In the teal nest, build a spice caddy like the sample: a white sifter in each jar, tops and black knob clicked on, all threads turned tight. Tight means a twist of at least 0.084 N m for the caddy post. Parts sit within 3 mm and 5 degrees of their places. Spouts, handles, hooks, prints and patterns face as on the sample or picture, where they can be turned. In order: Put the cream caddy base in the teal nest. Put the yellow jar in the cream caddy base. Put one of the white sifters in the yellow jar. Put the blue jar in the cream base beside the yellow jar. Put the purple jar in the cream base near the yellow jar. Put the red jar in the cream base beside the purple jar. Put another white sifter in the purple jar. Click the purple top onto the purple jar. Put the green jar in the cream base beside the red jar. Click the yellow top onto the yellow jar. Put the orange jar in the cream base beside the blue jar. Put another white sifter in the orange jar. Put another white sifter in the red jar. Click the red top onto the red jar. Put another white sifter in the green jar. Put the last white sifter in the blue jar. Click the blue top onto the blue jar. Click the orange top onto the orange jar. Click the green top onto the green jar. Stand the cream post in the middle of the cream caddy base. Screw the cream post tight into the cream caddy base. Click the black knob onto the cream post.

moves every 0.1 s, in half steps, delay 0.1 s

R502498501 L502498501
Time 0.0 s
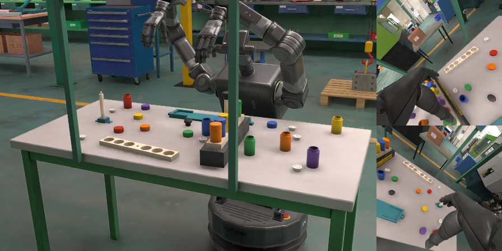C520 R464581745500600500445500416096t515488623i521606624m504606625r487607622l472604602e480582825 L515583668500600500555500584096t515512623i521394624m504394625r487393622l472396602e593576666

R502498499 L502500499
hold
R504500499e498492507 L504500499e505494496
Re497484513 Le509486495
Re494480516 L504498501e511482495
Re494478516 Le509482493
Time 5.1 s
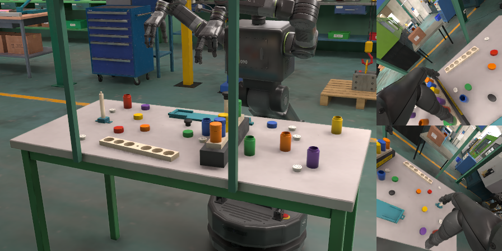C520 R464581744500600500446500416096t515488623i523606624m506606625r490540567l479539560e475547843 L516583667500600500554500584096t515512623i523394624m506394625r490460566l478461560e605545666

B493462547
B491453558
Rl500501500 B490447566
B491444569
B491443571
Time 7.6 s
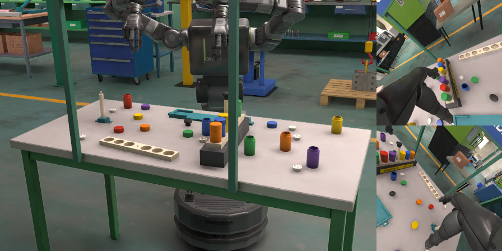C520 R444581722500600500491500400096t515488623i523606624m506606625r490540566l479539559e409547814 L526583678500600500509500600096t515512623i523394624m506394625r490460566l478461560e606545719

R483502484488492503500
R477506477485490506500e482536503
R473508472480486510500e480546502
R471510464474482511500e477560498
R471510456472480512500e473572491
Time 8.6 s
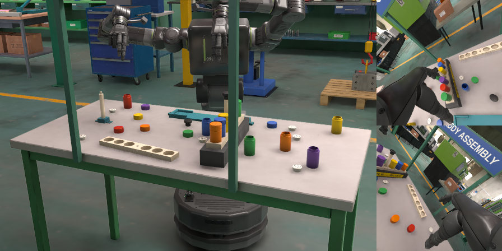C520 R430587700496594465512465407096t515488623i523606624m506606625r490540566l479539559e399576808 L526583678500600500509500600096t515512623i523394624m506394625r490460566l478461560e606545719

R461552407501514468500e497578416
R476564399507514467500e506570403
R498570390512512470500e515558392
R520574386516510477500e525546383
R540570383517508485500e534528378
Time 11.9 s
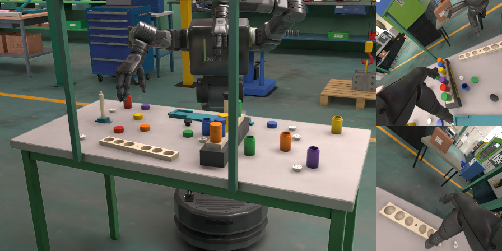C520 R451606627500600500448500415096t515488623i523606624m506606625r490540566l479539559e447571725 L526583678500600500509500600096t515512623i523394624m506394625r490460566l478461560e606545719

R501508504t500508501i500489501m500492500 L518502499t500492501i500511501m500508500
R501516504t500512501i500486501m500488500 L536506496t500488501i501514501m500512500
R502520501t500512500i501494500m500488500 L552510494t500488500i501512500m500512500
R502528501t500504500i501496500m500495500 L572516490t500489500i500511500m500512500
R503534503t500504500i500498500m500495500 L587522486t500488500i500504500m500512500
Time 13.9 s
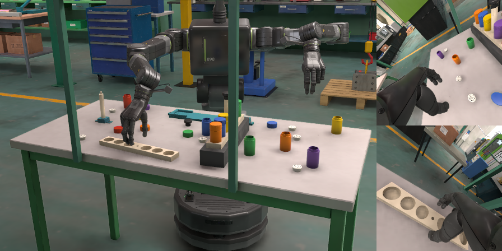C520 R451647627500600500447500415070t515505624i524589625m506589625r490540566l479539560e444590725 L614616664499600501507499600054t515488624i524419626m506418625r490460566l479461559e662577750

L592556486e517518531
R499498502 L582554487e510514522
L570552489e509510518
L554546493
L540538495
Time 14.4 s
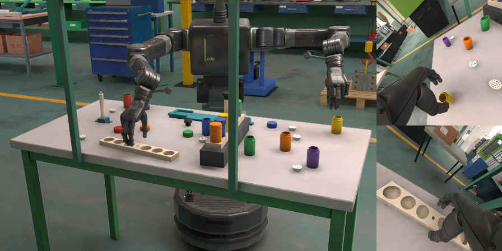C520 R451648627500600500448500415070t515505624i524589625m506589625r490540566l479539560e444591725 L636631660500600501506499600054t515488624i524419626m506418625r490460566l479461559e666581758

L524524497
L513514501
L504504501
L501500502
hold
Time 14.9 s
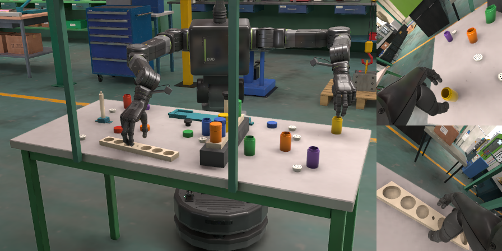C520 R451648627500600500447500415070t515505624i524589625m506589625r490540566l479539560e443591725 L641636660500600500506500600054t515488624i524419626m506418625r490460566l479461559e667583759

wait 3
L497494503
R496498501 L495494504
hold
hold
L499496502
hold
Rt500502500i500498500m500498500
R499508502t500505500i500495500m500495500
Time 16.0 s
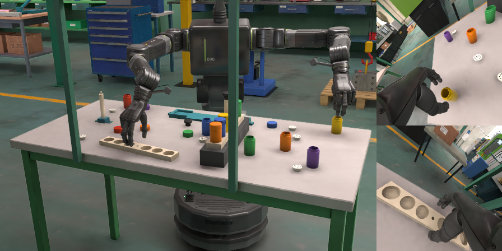C520 R451648627500600500447500415070t515505624i524589625m506589625r490540566l479539560e444591725 L641636660500600500506500600054t515488624i524419626m506418625r490460566l479461559e667583759

R499522502t500505500i500495500
R498532501t500505500i500495500m500495500
R498532501t500505500i500495500m500495500
R499526502t500504500i500495500m500495500
R499514502t500504500i500495500m500495500
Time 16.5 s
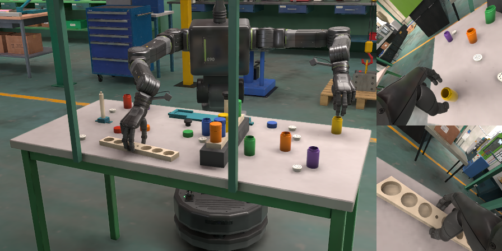C520 R451654626500600501448500415054t515512624i524581625m506581625r490540566l479539560e445594724 L641636660500600500506500600054t515488624i524419626m506418625r490460566l479461559e667583759

R499504502t500504500i500495500m500495500
Rt500499500i500495500m501500500
Rt500505500i500498500m500498500r500500499
Rt500513499i499496500m500495499r500500497l500500498
Rt501520497i499493499m500491498
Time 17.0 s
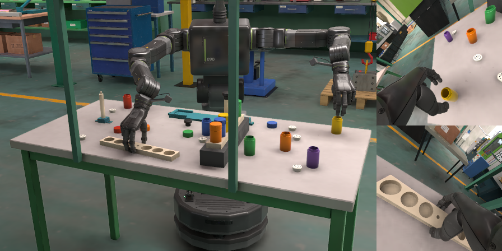C520 R451656626500600500447500415050t515513625i524577625m506578626r491540566l479539559e445595724 L641636660500600500506500600054t515488624i524419626m506418625r490460566l479461559e667583759

Rt501519497i499492499r500500497l501500497
Rt501520496i499489498m500489497r500500497
Rl501500498
Rr500500497l500500498
Rl500500498
R499494504t502520497r499500497l500500498
R500488508
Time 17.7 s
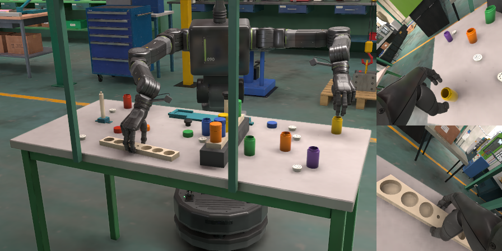C520 R451656626500600500447500415047t515515624i524577625m507577625r491540560l479540554e445595724 L641636660500600500506500600054t515488624i524419626m506418625r490460566l479461559e667583759

R502474514r500501498l500501498
R505462524498498501500e470474513
R507450540
R509444554500498500500r499501499l500501499
R513442569
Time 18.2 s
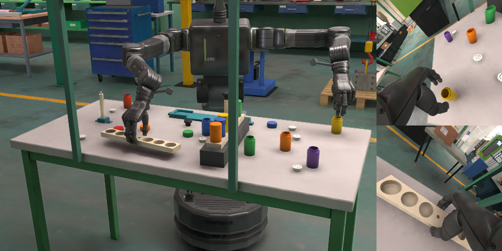C520 R452648632499600499448499415047t515515624i523577625m507577625r491541557l479541552e438591727 L641636660500600500506500600054t515488624i524419626m506418625r490460566l479461559e667583759

R517442581501498498500
R524446591501496498500r500502499e444468545
R529450596e450470545
R538462597502496499500e460478541
R546470595e469486532
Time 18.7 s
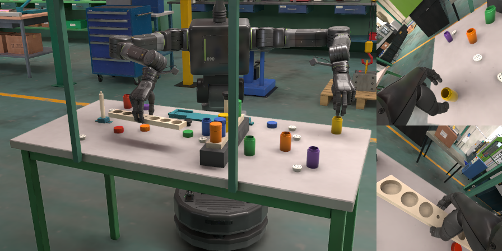C520 R458635654500600499450499413047t515515624i523577625m507577625r490543556l478541551e423583739 L640636660500600500506500600054t515488624i524419626m506418625r490460566l479461559e667583759

R553478591502496499500e479488522
R561486591e487494514
R567492589500496500500e495496505
R571496588e507494494
R574498585502496499500e513492486
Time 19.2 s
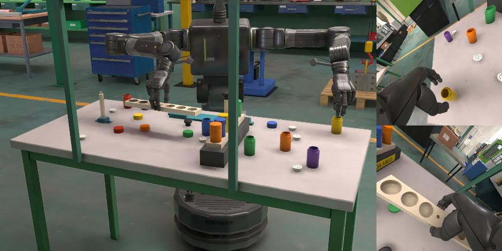C520 R472632677499600499453499412047t515515624i523577625m507577625r490543556l478541551e418581744 L640636660500600500506500600054t515488624i524419626m506418625r490460566l479461559e667583759

R577500582502496499500
R581504579502496499500
R585506572502496499500
R591510564
R593514557502496499500e575492441
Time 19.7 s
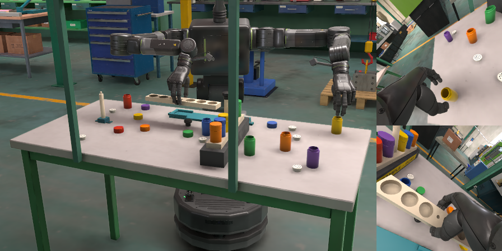C520 R492633696499600500455499411047t515515624i523577625m507577625r490543556l478541551e425580738 L641636660500600500506500600054t515488624i524419626m506418625r490460566l479461559e667583758

R591522549e584476443
R585528543500498500500e594464449
R574536535500498500500e583482456
R559540525e569508466
R539544520501498498500e550526478
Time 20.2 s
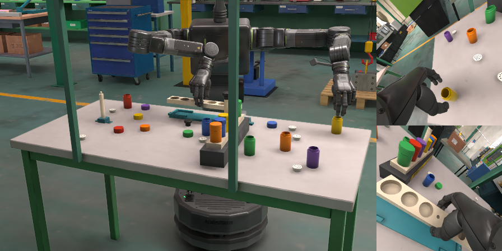C520 R514640707499600500457499410047t515515624i523577625m507577625r490543556l478541551e446576724 L641636660500600500506500600054t515488624i524419626m506418625r490460566l479461559e667583758

R524540512
R510530507
R503522503
R499510502
R499504502
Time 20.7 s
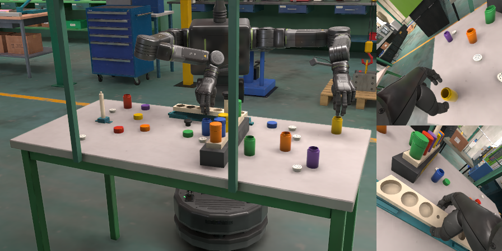C520 R519649709500600500458500409047t515515624i523577625m507577625r490543556l478541551e454582721 L640636660500600500506500600054t515488624i524419626m506418625r490460566l479461559e667583758

hold
hold
hold
R498498501 L498512501t500495500i500504500m500505500
R496500501 L500528500i500505500
R496502501 L500540500t500495500i500505500m500505500
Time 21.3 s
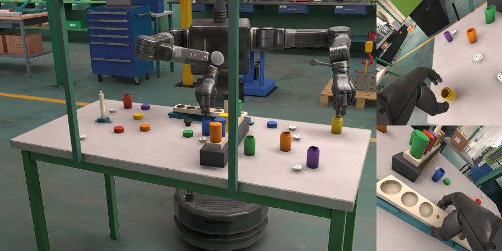C520 R519649709500600500458500409047t515515624i523577625m507577625r490543556l478541551e454582721 L641637660500600500506500600052t515487624i524420626m506419625r490460566l479461559e667583758

R496504501 L500540500t500496500i500506500m501505500
R498506501 L499528502t500496500i500506500m501505500
R498508501 L499514502498498501500t500496500i500506500m500505500
R499508502 L498502501t500496500i500506500m500505500
R499508502 L499500502t500496500i500506500m500505500
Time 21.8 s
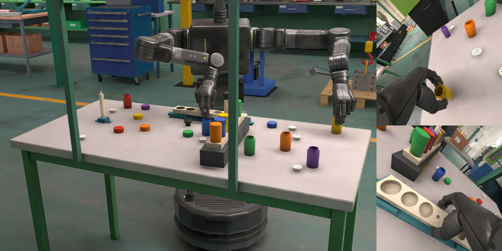C520 R518651709500600500458500409047t515515624i523577625m507577625r490543556l478541551e453583721 L641645659500600500506499600037t515480624i524429626m507427625r490460566l479461559e666585758

R499508502 Lt500499500i500502500m500501500
R499508502 Lt500492499i499504499m500503499r500500499l500500499
Lt501485497i499507498m499506498r500500497l500500497
Lt502480495i499510497m499508497
Lm500508497r500500497l501500497
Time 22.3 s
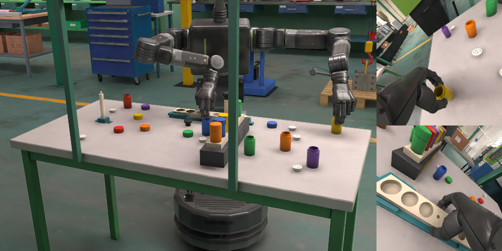C520 R518653709500600500458500409047t515515624i523577625m507577625r490543556l478541551e454585721 L641646659500600500505500600033t515479625i524432626m506430625r490460565l479461558e666585758

Lt502480495i498511497m500510497r500500497
Rt501520496m499491498 Lr500500497l501499498
Rt500510499i500495500m499495500 L499494502r500500497l500500498
R499496502t501500500i500499500m501500500 L497490503
Rt500499500i500501500m501501500 L489484505r500499497l500500498
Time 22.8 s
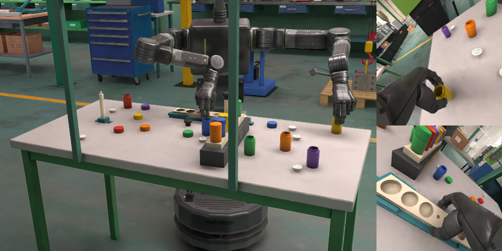C520 R518653709500600500458500409048t515515624i524577625m506577625r490543556l478541551e454585721 L641646659500600500505500600031t515478624i524432626m506431625r490460560l479460554e666585758

Rt500499500i500502500m500501500 L481478507
R498496501t500499500i500502500m500502500 L472472512
R498494501t500498500i500503500m500503500 L463468517r499499498l500499499
R498490501t500492500i500508500m500508500r500499502l500499502 L452468522
R497486503t500493500i500508500m500508500r500498506l500498505 L441468527
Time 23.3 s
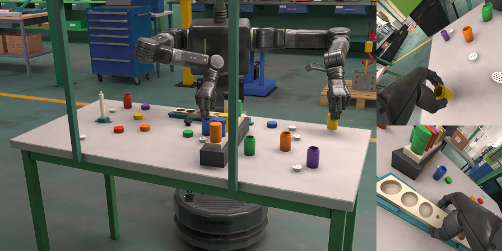C520 R518653709500600500458500409053t515512624i524580625m507580626r490543556l478541551e454585721 L636641661500600500505500600031t515478624i524432626m506431625r490459557l479460552e667584759

R494476502t500496500r500499505l500499504 L430470530t501480495r500498499l500499499
R489466499r500499503 L422472533
R477460492r500500502l501500502e476468511 L415476537
R461458486r500500503 L411480540e490488478
R442462479r500500502l500500502 L410484540e489486476
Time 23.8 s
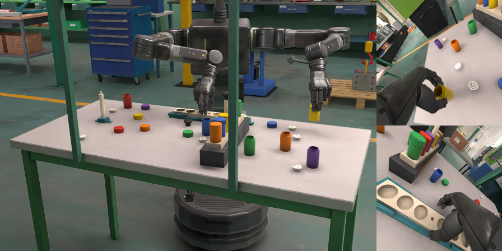C520 R516647708500600500458500409067t515506624i524588626m507588626r490541562l478540556e451580722 L618634669500600499505501600031t515478624i524432626m506431625r490457556l478458551e666583757

R424468474r500500502l500500502 L409486538e482486466
R410478469r500500502 L408492541e478486460
R400490464498498501500 L410494540
R394496462r500499501l501499501 L410494540
R389498461 L410496540
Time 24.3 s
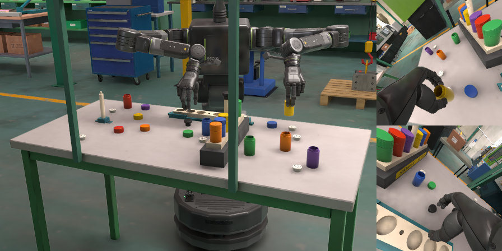C520 R500640702500600500458500409067t515506624i524588625m507588626r490541565l478540559e431575733 L597632677500600500505500600031t515478624i524432626m506431625r490457556l478458551e662579748

R391496460500500500500 L409496538
R391498460e438504574 L409496538e447482436
R391498460e451500568 L410498540
R391498460 L408498541
R391498460 L408498541
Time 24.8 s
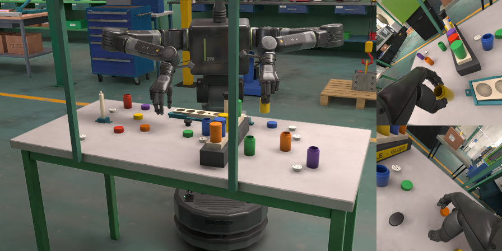C520 R469640690500600500459500409067t515506624i524588625m507588626r490540566l479539560e412576752 L572631687500600500505500600031t515478624i524432626m506431625r490457556l478458551e650576733

R391498460 L410498540
R394496462498498501500 L411498540e413488442
R394498462 L411498540e404484446
R395498461 L411498540e399486452
R393498460 L410498540e394492457
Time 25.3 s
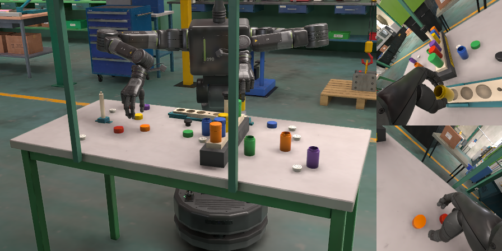C520 R442640679500600500460500408067t515506624i524588625m507588626r490540566l479539560e405579765 L549631697500600500505500600031t515478624i524432626m506431625r490457556l478458551e629573717

R393500460 L411500540e395494465
R395502461 L415500539
R397506460 L421502537
R400510462501498502500 L425508536
R409512464e511504474 L434510531
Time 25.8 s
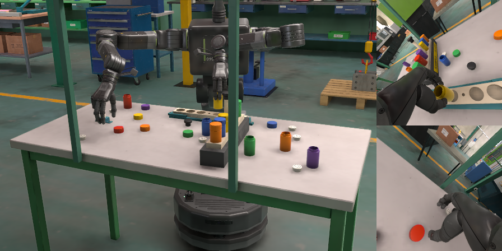C520 R414641668500600500460500408067t515506624i524588625m507588626r490540566l479539560e404581766 L526632706500600500505500600031t515478624i524432626m506431625r490457556l478458551e602572708

R418516469e513506471 L443510527
R433516475e513510471 L454510521
R449518481 L466510518
R467514486498500501500 L477508513
R482512495 L486508508
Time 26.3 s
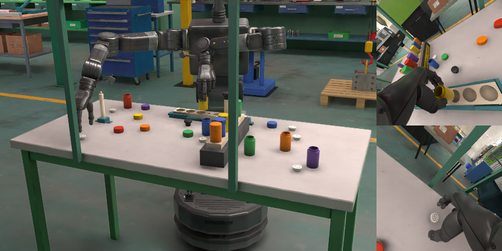C520 R394646660500600500461500408067t515506624i524588625m507588626r490540566l479539560e407583760 L511635712500600500505500600031t515478624i524432626m506431625r490457556l478458551e585574707

R493504498 L493504504
hold
R501496502
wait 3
R502496501
R504494501 L507500502
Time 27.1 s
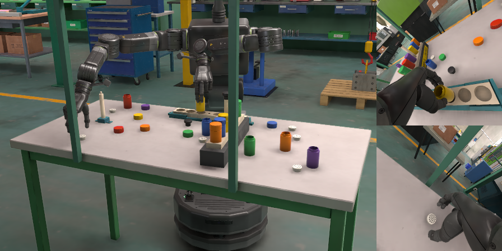C520 R391648658500600500461500408067t515506624i524588625m507588626r490540566l479539560e408584758 L509636713500600500505500600031t515478624i524432626m506431625r490457556l478458551e582575707

hold
hold
hold
R505510503t500502500i500499500m500498500 L502500501
R505522503t500505500i500495500m500495500 L501502502
R505532503 L501506502
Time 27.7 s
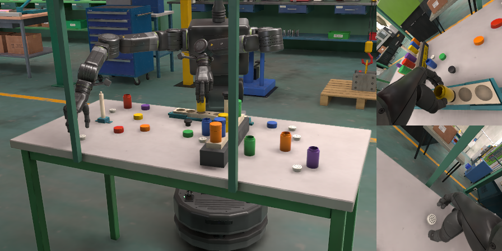C520 R392649658500600500461500408067t515506624i524588625m507588626r490540566l479539560e408585758 L510637713500600500505500600031t515478624i524432626m506431625r490457556l478458551e583575707

R502530501t499504500i500495500m500495500 L501508502
R502520501t499504500i500495500m500495500 L502508501
R502508501t500504500i500495500m500494500 L502508501
R502500501t500504500i500495500m500494500 L502512501
Rt500504500i500495500m500494500 L502516501e496504499
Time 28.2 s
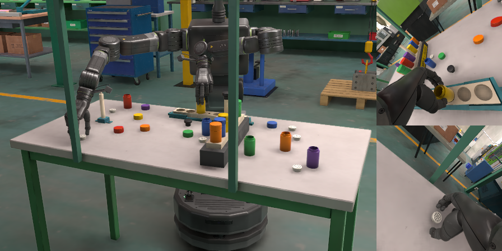C520 R392655658500600500461500408052t515513624i524579626m507579626r490540566l479539560e408587757 L510639713500600500505500600031t515478624i524432626m506431625r490457556l478458551e583577707

Rt500504500i500495500m500494500 L502516501
Rt500504500i500495500m500494500 L502514501
Rt500504500i500494500m500494500
Rt500504500i500495500m500494500 L502502501
Rt500505500i500494500m500494500
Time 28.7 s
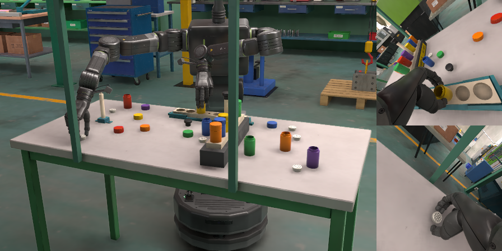C520 R392655658500600500461500408037t515519625i524571626m507569626r490540566l479539560e408588757 L510643713500600500505500600031t515478624i524432625m506431625r490457556l478458551e582578707

Rt500505500i500494500m500494500
R502498501t500505500i500494500m500494500
Rt500500499i500494500m500499500
Rt500504499i500498499m499497498 Lt502485497i499508499m500508498
R505492503t501513497i499496498m499494497r500501498l500501498 L502498501t500495499i500503499m500503499
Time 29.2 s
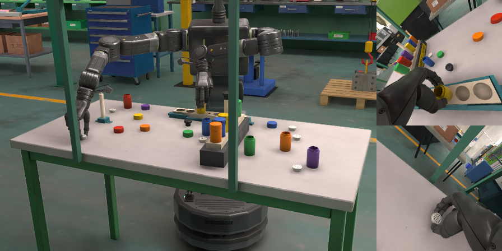C520 R392655658500600500461500408027t515522625i524563626m507563626r490540566l479539560e408588757 L510643713500600500505500600031t515478624i524432625m506431625r490457556l478458551e582578707

R508486506t501517497i499495498m499493497r500500497l500500497 L502496501t500501500i500499500m500499500
R517474510r500500497l501500497e494482510 Lt500501500
R529466515t501514497r500500497l501500497 Lt500501500i500498500m500498500
R546456522i499493498r500500497 L503496503t500502500i500497500m500497500
R560454529r500500497l500500498 L503494503t500505500i500493500m500494500r500501501l500501501
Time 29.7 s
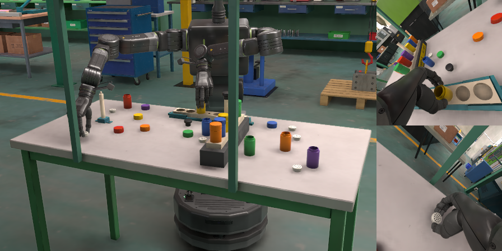C520 R395652660500600500461500408024t515524624i524563625m506563625r490540562l479539556e407585759 L510643713500600500505500600036t515480625i524430626m506429626r490457556l478458551e582578707

R577454536t501515497m500492497r500500497l500500498 L502488501t500510500i500488500m500490500r500501502
R591456541t501517496i498492498l500500498 L502484501t500509500i500488500m500489500r500502506l501502505
R600460544t501518495i498491497m500491496r500501497l500501498 L504476499r500501504l501501504
R605466547t501519495m500490496e494488516 L510468497r500501507l501502504
R607472549l500501499e497486511 L517460493r500501505l501501503
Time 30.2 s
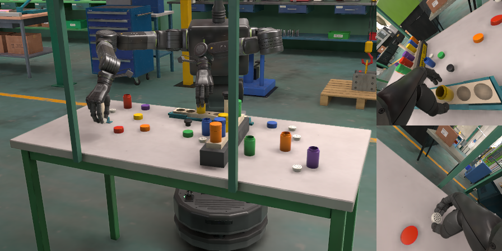C520 R415641669500600500461499408024t515524624i524563625m506563625r491540558l479540553e403581768 L510640713500600500505500600059t515490625i524416626m506416626r490459561l478460555e583577707

R607474549r499501499l500501499e501486502 L524454491r500501503
R607476549e503490495 L534450486r500500502l500500502
R607480549e506488486 L541448482500502500500r500500501
R609480548r500502499l500501499 L550448478
R610480550 L559450473500502500500l500499501
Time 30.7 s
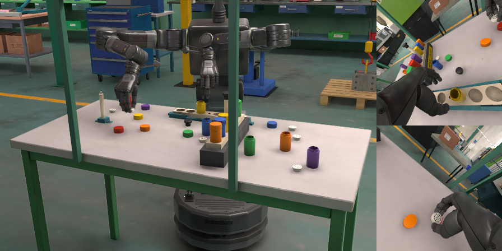C520 R438636680500600499460499408024t515524624i524563625m506563625r490542556l478541551e404578768 L515630710500600500505500600061t515491624i524415626m506416626r490460566l479462558e592570708

R610482550 L568456470
R609482548e526478451 L572460467500502500500
R609484548e536474442 L575466464e592486524
R607486549e547474433 L577468464
R608488551e553476429 L579470463
